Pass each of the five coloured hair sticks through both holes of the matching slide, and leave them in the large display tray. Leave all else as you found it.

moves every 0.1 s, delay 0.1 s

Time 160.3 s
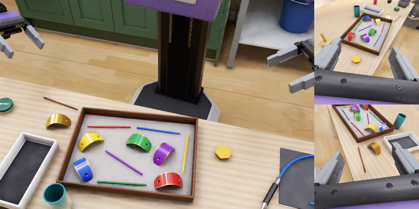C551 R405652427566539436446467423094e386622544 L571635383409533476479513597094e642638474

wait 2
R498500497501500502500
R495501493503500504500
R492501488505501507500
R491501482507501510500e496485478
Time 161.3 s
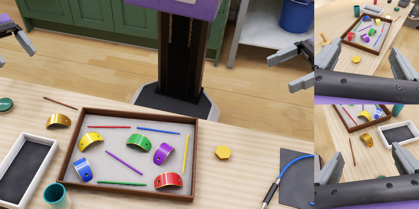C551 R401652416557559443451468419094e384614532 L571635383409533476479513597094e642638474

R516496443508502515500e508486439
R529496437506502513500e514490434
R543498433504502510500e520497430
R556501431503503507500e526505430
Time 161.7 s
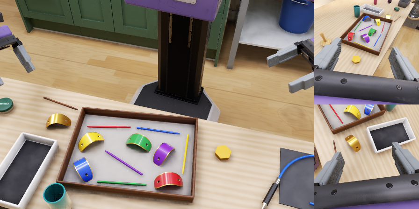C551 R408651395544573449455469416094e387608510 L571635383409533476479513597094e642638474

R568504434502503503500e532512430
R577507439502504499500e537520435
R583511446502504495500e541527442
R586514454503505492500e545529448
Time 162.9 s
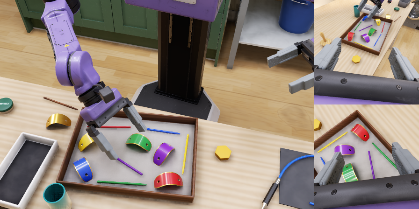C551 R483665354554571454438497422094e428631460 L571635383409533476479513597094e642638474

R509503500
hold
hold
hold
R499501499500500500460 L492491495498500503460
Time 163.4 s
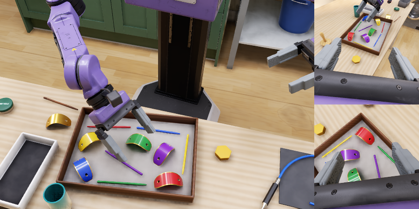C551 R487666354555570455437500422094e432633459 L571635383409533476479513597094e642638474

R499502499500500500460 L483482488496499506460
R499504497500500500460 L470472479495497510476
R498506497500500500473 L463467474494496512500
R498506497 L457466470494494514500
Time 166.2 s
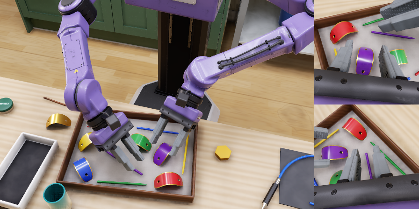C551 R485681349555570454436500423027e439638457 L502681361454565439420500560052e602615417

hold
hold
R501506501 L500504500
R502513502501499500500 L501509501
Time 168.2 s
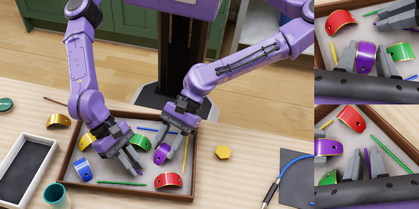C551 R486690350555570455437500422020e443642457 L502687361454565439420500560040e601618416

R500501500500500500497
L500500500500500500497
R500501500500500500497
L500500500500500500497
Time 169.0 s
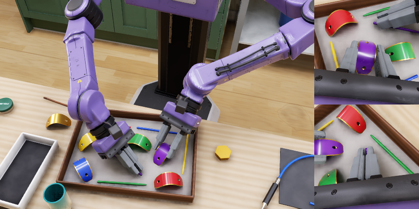C551 R486690350556570455437501422006e444641457 L502687362454565439420500560035e601618416

R500501500500500500500
R500501500501500500508
hold
R500501500500500500500
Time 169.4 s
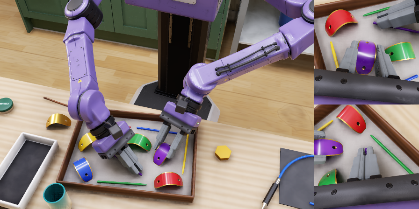C551 R486690350555570455437500422005e444641457 L502687362454565439420500560035e601618416

hold
hold
hold
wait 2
R500492500500500500490 L500491500500500500490
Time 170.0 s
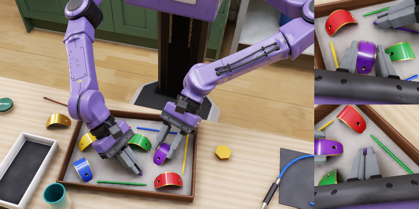C551 R486690350555570455437500422005e444641457 L502687362454565439420500560035e601618416

R498482499501501500500 L500481500
R493471496503506498500 L502472503502500502500
R486468492505511495500 L504470508503499505500
R482474489507515492500 L506476512506497508500
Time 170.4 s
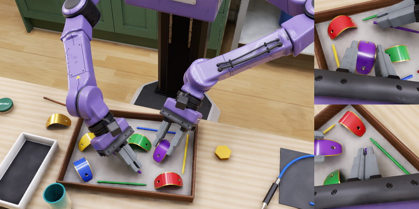C551 R485685349555571455435502424005e442639457 L502682362454565440420499560034e603615417

R480483487508518491500 L507484515507496510500
R482491486508519490500 L506492515508496511500
R483494487508519490500 L504495515508496511500
R484495488507519489500 L502497513508496512500
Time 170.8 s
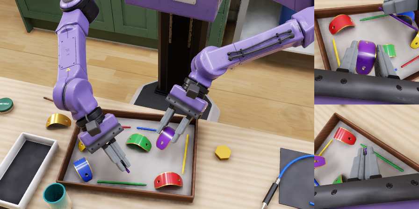C551 R478677345552569450422516440005e442635456 L505675367449564443419485556034e610615421

R485494490506519489500 L501497512508496512500
R487496491505519488500 L499498511507496512500
R489496492505519488500 L496498510507496512500
R490497493504519488500 L494499509507496512500
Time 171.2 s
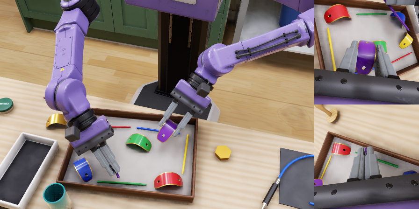C551 R473676341549566444413533462005e442635456 L505674371442562447419467550034e614617424

R493497493503519488500 L493499508507496512500
R494498495502519487500 L491499507507496512500
R496498496502519487500 L489500506506496512500
R498498497501519487500 L486500504506496513500
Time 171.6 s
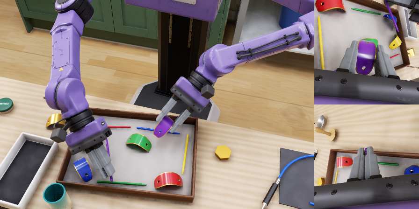C551 R470675338545562435413548486005e437638458 L503673374436557449423451541034e616621425

R499499498500519487500 L484501503506496513500
R501499499499519486500 L483502501506496513500
R503500500499519486500 L482502500505496513500
R505501501498519487500e492513508 L481502499505496512500
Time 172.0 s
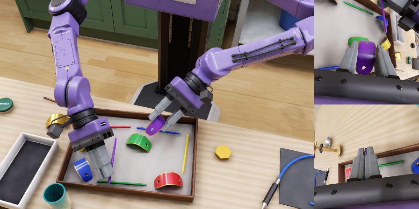C551 R469674338536554424423563508005e429642461 L496674376429549450431435532034e614626423

R506501502497519488500e495515508 L482502499505496511500
R506501503497516489500 L485502499503497508500
R505500503497513491500 L489501499502498506500
R503499501498508494500
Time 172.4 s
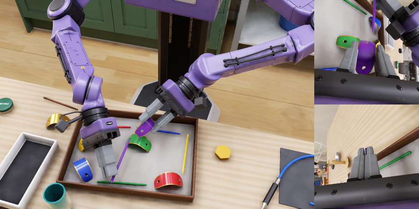C551 R471675338527548416435573521005e428646463 L491675375426544449438425525034e611631422

R502500501 L498500500
hold
hold
hold
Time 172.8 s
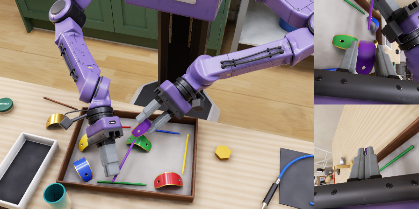C551 R472674339523545414441577524005e428649464 L489675375425542449440423524034e610632421

R500500505
R501500510500501500500
R503500514
R505499515
R505500514
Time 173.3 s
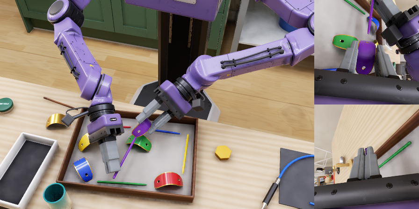C551 R472674342522545413441577524005e425651467 L489675375425542449440424524034e610632421

R506500513
R506500515
R508500518
R508500521
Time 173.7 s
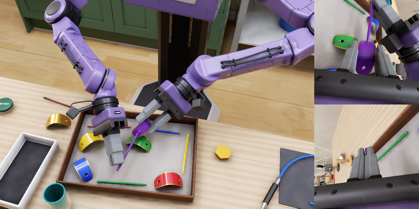C551 R475674348522545413441577524005e422653470 L489675375425542449440424524034e610632421

R510500523
R509500522
R509500520
R507501516
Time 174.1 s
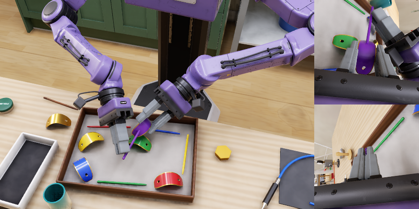C551 R478674355522545413441577524005e419655472 L489675375425542449440424525034e610632421

R506500513
R504500511
R504500510
R504500509
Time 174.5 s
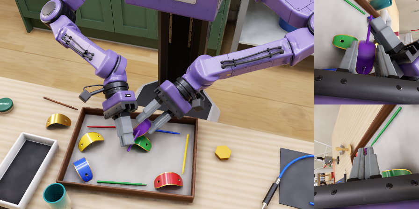C551 R480674361522545413441577524005e417656475 L489675375425542449440424525034e610632421

R503500507
hold
hold
R500500500
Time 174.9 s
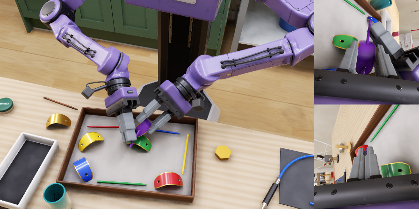C551 R481674363523545413441577524005e416657476 L489675375425542449440424524034e610632421

hold
hold
R500500500500500500517
hold
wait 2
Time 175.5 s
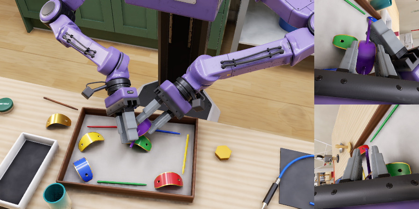C551 R481675363523545413441577524022e416657476 L489675375425542449440424524034e610632421

R497497499500502502500 L502499498499501497500
R491492496501504505500 L505499494496503492500
R484489494503507509500 L508499491494504486500
R479490495505510513500 L510499489492505482500
R477494500507512516500 L511499488492506480500
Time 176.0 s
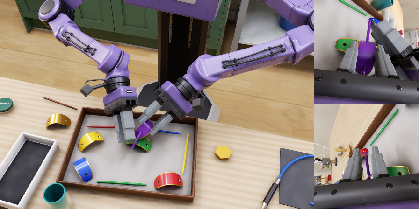C551 R478672362516547413438573528022e416654474 L491675373427546449435430529034e609628421

R477498505507513516500 L511500488491506480500e493479496
R478502508508514516531 L511500488490506481500
R479505509509514516500 L511501488490506481500
R479505509510514516500 L511501487489506481500
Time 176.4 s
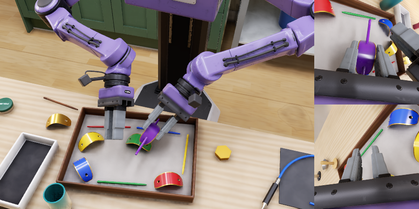C551 R470671363493555417431557544036e417646470 L495675369436557448423452542034e607620419

R479506509510513516500 L511503487489506481500
R479507509510513515500 L512508487489506481500
R479508510511514515500 L511515487489506482500
R479509510512514514500 L511522488489505484500
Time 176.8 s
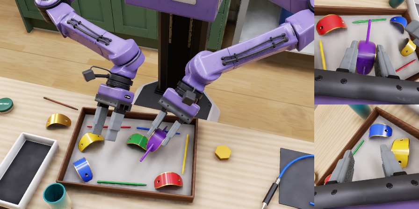C551 R462674366468561427430537562053e420638465 L499676364447564444418478553034e604614418

R479510510512514513500 L508526491490504486500
R481510509512513512500 L506523494493503491500
R482510509512512511500 L503517497497502495500
R485507507510510509500 L501509499
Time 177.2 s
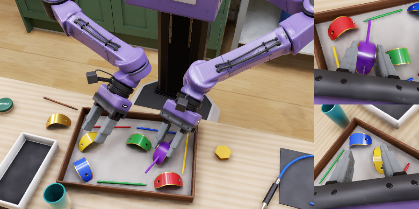C551 R453678370444563447439512579053e428632460 L502686360455565439420501560034e600615416

R489505506508507507500 L500504500
R493503504505505504500 L500502501500500500513
hold
hold
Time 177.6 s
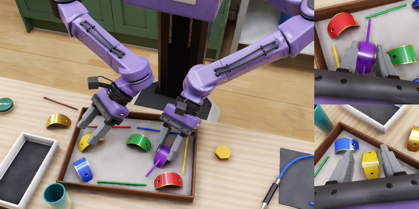C551 R450679372435563457446500584053e432630458 L502687360455565439420502560039e599615416

L500500500
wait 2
L500491500
L500482501500499500500
L503477503502496498500
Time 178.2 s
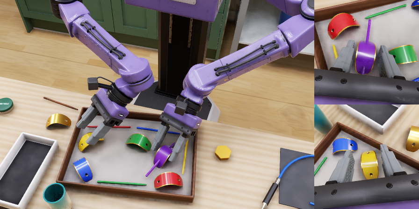C551 R450680372434563458446500584053e432630458 L502685360456565439420502560047e600614416

L508480507504493496500
L513486511507489493500
L517493515509486491500
L518497517510484490500
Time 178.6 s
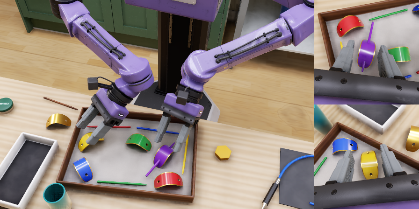C551 R450680372434563458446500584053e432630458 L506679363465571439415503552047e600609417

L519500517511484490463
L519501517512484490500
L519503517512484491500
L518503517512484492500
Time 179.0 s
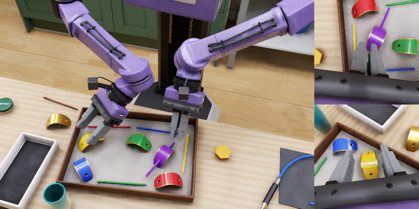C551 R450680372434563458446500584053e432630458 L514679370489583446406508533010e596602417

L516504515511486494500
L512504511509489495500
L508503508506492497500
L505502504503495498500
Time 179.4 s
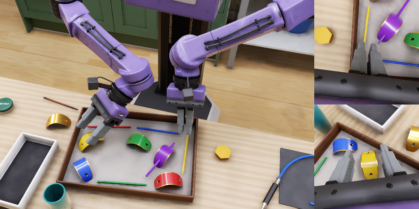C551 R450680372434563458446500584053e432630458 L518680374501589455403511520010e594600417

hold
hold
hold
R500505500 L499507500
R500510501 L500513500
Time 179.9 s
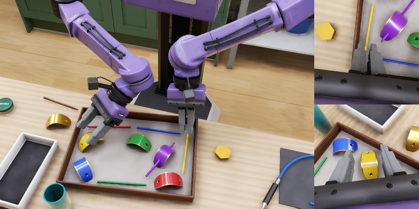C551 R450680372434563458446500584053e432630458 L519681374503590456402512517010e593600417

R500514501 L501518500
R500513500 L503518499
R500511500 L503516499
R500509500 L502514500
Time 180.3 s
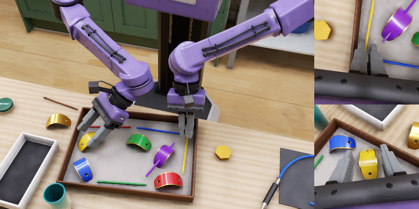C551 R449684372434563458446500584053e433633458 L519686374503590456402512517010e592603416

R500508500 L501510500
R500506500 L501509500
R500504500 L500505500
hold
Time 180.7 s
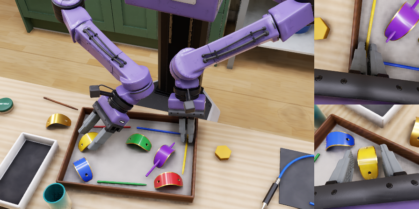C551 R450687372434563458446500584053e434635458 L520691374503590456402512517010e592605415

hold
R500500500500499500497 L500501500500500500497
R500500500500499500496
R500500500500500500497 L500501500500500500497
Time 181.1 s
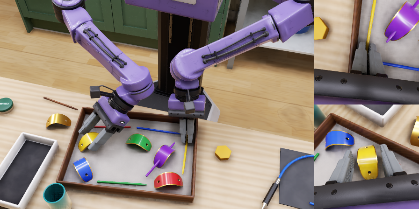C551 R450687372434563458446500584050e434635458 L520691374503590456402512517005e592605415

hold
R500500500500500500497
L500501500500500500508
R499500500500500500497
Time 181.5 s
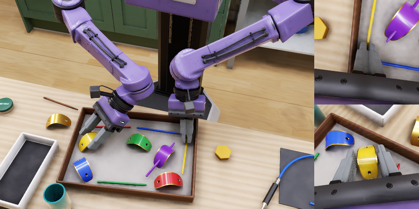C551 R450687372434563458446500584044e434635458 L520691374503590456402512517004e592605415

hold
R500500500500500500497
hold
R500500500500500500497
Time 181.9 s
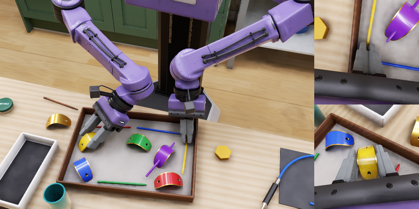C551 R450687372434563458446500584038e433635458 L520691374503590456402512517005e592605415

hold
R500500500500500500497
hold
hold
R500500500500500500508
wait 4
R500490500500500500490 L500491500501500500490
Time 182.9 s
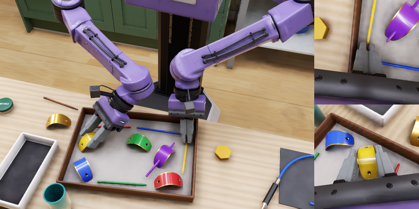C551 R450687372434563458446500584035e433635458 L520691374503590456402512517005e592605415

R500481499500499500500 L500482500501501500500
R501473499500494500500 L498472498500504500500
R503473499500488500500 L497472498500508500500
R504478499500482500500e474495510 L494477495500513500500
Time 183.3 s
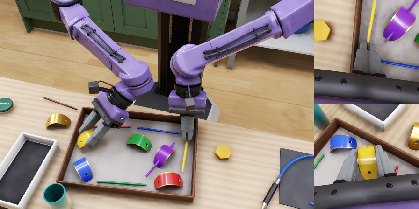C551 R450682372436563456444500583035e432632458 L520686374503590456403512519004e593602416

R505488498500479500500 L492486494500516500500
R505495497500478500500 L492493493500518500500
R506499497500478500500 L492496493499519500500
R506499498500478500500 L492496492499519500500
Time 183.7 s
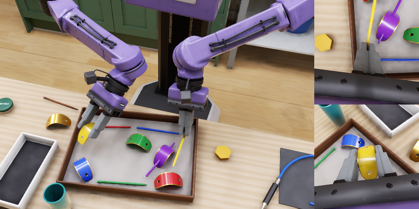C551 R452676371448563442425500566035e422631463 L517679372495590457408512537004e596600417

R507499498500478500500 L492496493500519500500
R506499498500478500500 L492496493500518500500
R506499498499478500500 L492497493500519500500
R506499499499478500500 L492498493500519500500
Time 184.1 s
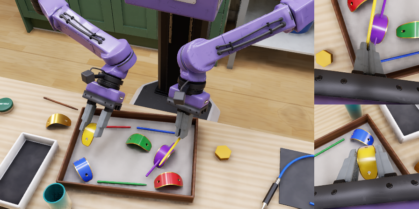C551 R454676370469563429408499540035e412634469 L514678369483590459421513560004e598602418

R506500499500478499500 L492498493500519501500
R506499498500478499500 L492497493500519501500
R506500498500477500500 L492497493500518501500
R507499499500477500500 L492498494500518500500
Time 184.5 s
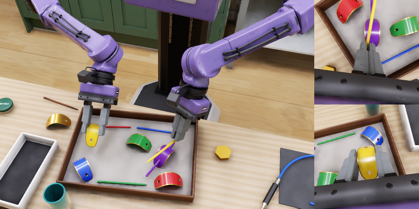C551 R456676369487563423401500516035e407635474 L511677367475590464436512576004e599603418

R506499499500478500500 L492498494500519500500
R506499499500478499500 L492498493500519500500
R506500499500478499500 L492498493500519500500
R506501499500478500500e494501507 L492499494500519500500
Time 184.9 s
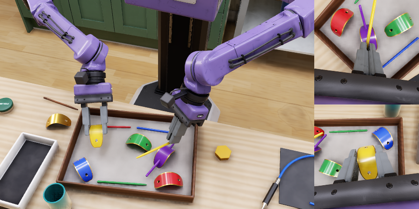C551 R459675369509563423401500488035e403636478 L508676364467590471456512589004e598605417

R506501499500478500500e496501505 L492499494500519500500
R506501500500477500500 L492499494500519500500
R506500499500477500500 L492499493500519500500
R506499499500478500500 L493499493500519501500
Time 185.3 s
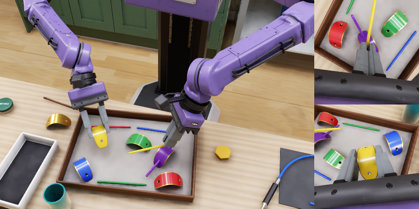C551 R461676369531563428408500460035e401636480 L505676362461590480479512597004e596607416

R506500499500478500500 L493500494500519501500
R506500500500478499500 L493500494500518500500
R506501500500478500500 L492500493499518500500
R506500500500477500500 L492501494500519500500
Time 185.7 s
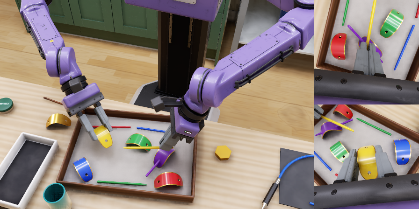C551 R463676368549563440423500436035e403636479 L503676359457590490502512599004e592610414

R506500500500477500500 L492501494500519500500
R507500500500477500500 L493501494500518500500
R506501501500478500500 L494500495500515500500
R505500501500482500500 L496500496500512500500
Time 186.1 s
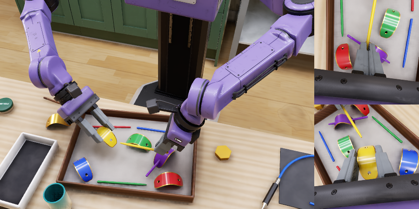C551 R466676368566563459447500415035e411638472 L499676357456590502528512595004e584613411

R504500501500486500500 L497500497499508500500
R503500500499492500500 L498501499500505500500
R501500500
R500500500500499500500
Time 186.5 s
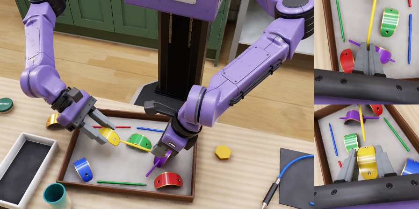C551 R467676368572562470461500408035e415637468 L498677356456590506537512592004e582614411

L500499500
hold
L500499500
L496500501
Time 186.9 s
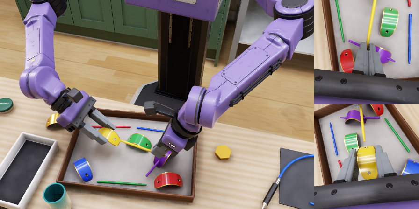C551 R467676368572562471462500407035e415637468 L498676356456590506538512592004e581614411

L492500502500499500500
L489501504
L488500505
L485500506
